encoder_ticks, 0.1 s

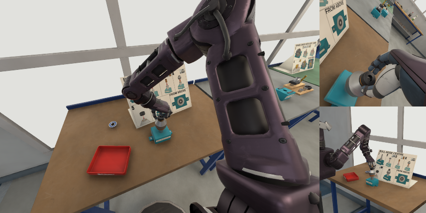R joints 134 12 -145 108 116 -81 160, 439 -155 162, 0 0 -100, -12 -99 0, 33, tips 13 16 105, 20 62 105, 5 62 105, -8 34 55, -18 33 50. Torso joints 619. Base. Camera 129 -31 527, 69 -26 -67, -36 -93 0
3574,2189,399,3277,3372,1129,3872,33,13,16,105,20,62,105,5,62,105,-8,34,55,-18,33,50,619,0,0,2048

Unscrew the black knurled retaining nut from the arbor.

3574,2190,400,3279,3369,1131,3870,24,13,21,105,20,57,105,5,57,105,-8,34,55,-18,33,50,619,0,0,2048
